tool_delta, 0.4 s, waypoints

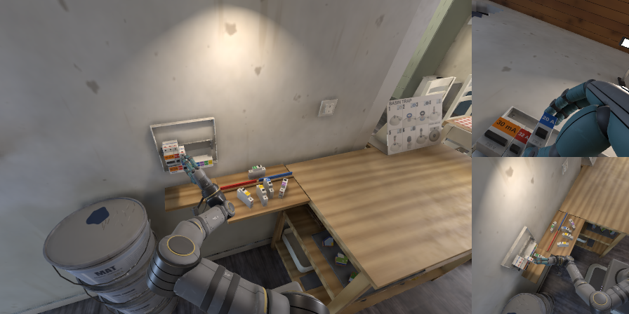R -183 457 528, -71 -7 70, 1 -100 -9, 40, tips 13 15 104, 17 68 105, 3 67 105. Base. Head -17 38. Camera 1525, 0 62 78, 100 0 0

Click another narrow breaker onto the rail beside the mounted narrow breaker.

R482495542501501498485t501514497i501492499m500495499 B500500500 E501500
